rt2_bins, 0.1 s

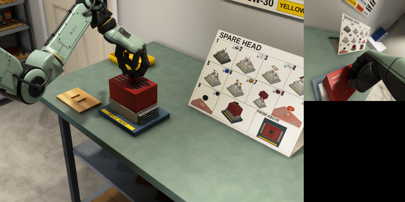R 719 -17 186, 0 0 -100, 38 -93 0, 26, tips 19 34 148, 31 79 150, 8 79 150, -14 51 67. Base. Camera -167 -759 785, 68 51 -53, 59 -80 0

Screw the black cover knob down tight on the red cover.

0 128 128 128 128 128 142 199 128 125 129 128 130 129 128 130 129 128 128 128 128 128 128
